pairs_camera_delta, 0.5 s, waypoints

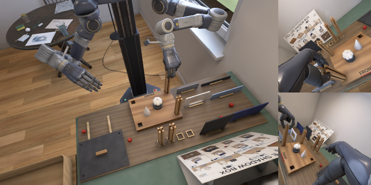R -223 -49 754, 51 52 68, 68 24 -69, 96, tips 15 -12 123, 21 106 124, 4 106 125, -13 107 122, -28 104 102. L 158 -102 839, 10 58 81, -28 -76 58, 17, tips 15 -30 124, 23 -63 125, 6 -63 125, -10 -43 56, -22 -42 51. Base. Camera 1708, -12 -58 -80

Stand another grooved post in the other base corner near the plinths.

R: position x=+0 y=+0 z=+0 | L: position x=-4 y=-1 z=+2 rotation rx=-0.6 ry=+1.1 rz=-0.7 grip=-15 thumb thumb_x=+4 thumb_y=-29 thumb_z=-12 index index_x=-2 index_y=+17 index_z=-6 middle middle_x=-1 middle_y=+15 middle_z=-7 ring ring_x=+0 ring_y=+0 ring_z=+0 little little_x=+0 little_y=+0 little_z=+0 | base forward=+0 left=+0 turn_left=+0.0
